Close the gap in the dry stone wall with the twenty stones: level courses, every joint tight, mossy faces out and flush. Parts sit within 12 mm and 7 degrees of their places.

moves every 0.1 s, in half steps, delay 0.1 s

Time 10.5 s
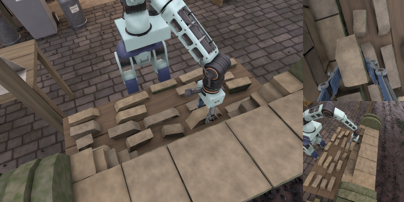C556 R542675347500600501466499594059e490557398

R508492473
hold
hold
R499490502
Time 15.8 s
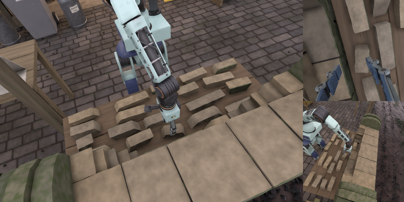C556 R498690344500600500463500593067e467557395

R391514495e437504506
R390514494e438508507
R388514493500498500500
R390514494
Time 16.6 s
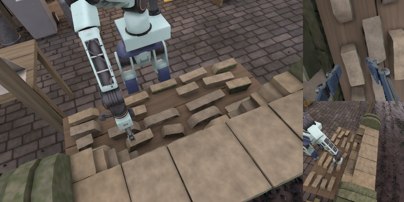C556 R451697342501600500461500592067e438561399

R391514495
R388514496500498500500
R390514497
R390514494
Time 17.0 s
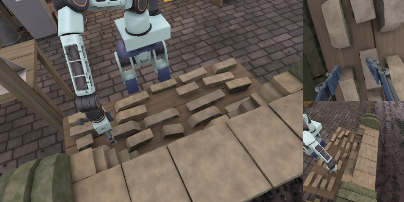C556 R427700340501600501459500591067e426567402

R387514494499500502500
R390514497499498502500
R396514496
R401512496
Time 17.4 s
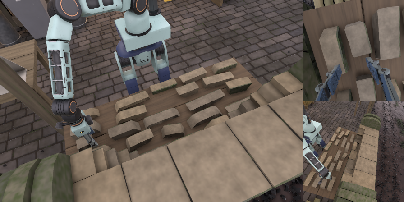C556 R403703339501600500458500591067e415576406

R418510497
R440508498
R470504499
R490502500
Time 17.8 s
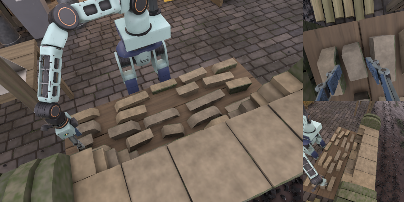C556 R387705338501600500458500591067e409585407

hold
hold
hold
hold
R501498498
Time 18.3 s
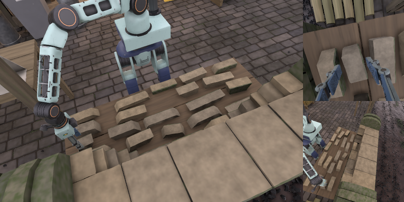C556 R387705338500600500458500591067e408585408

R501498496
hold
hold
hold
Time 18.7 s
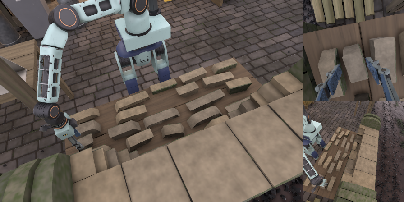C556 R387705338500600500458500591067e409585407

R506516502500498500500
R512532502
R510542500
R503542500
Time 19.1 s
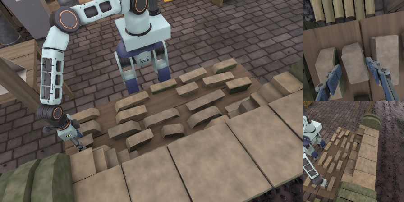C556 R389709338500600500457500590068e409587407

R503540500
R498532499
R500518500
hold
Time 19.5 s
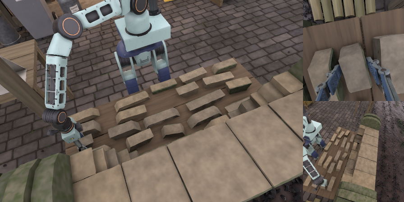C556 R389717338500600500457500590067e409593405

hold
R501500498500500500478
hold
hold
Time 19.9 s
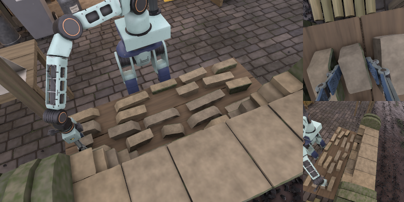C556 R389717338500600500457500590065e409594405

hold
hold
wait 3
R501476498
R501450498
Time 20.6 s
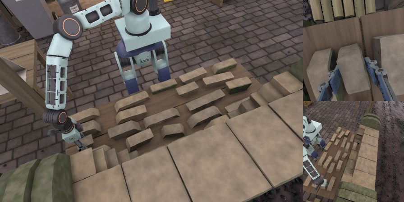C556 R389717338500600500457500590059e409594405

R497420498
R500404500
R506402499
R520408501
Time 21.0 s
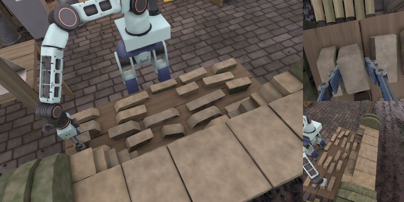C556 R389703338500600500457500590059e409583407

R553432501e517440511
R583454502
R603472502500502500500
R604480504
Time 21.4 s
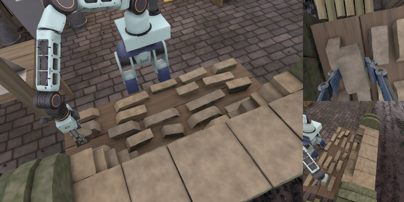C556 R399689338500600500457500591059e413569410

R609484505
R609484505
R609482505501502498500
R606484505
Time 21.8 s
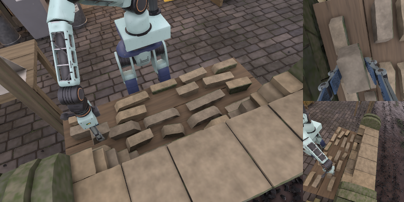C556 R422686339500600500459500591059e423560408

R605484507500502500500
R607484506500502500500
R607482506
R607484506501502498500
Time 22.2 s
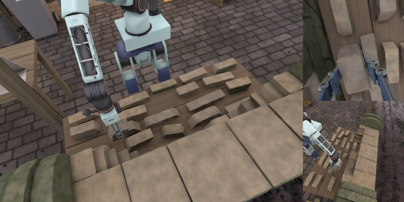C556 R445683341499600500460500592059e435554405

R607482506
R605484507
R605484507498502499500
R607484506
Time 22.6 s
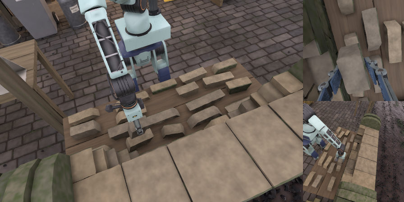C556 R468681342500600500461500592059e447550403

R607482506501502498500
R607482506501502498500e550502489
R605484507
R605484507
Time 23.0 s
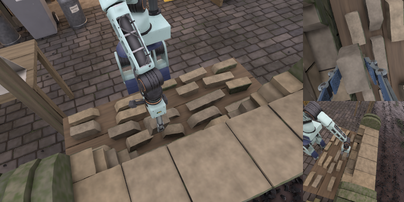C556 R491678343500600500463500593059e459549401

R607482506498502499500
R606484505
R604484501500502497500
R599486494
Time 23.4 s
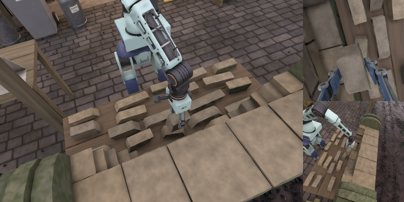C556 R514676345500600500464500593059e472551399

R594488485
R584492478500502500500
R566496475
R546498478
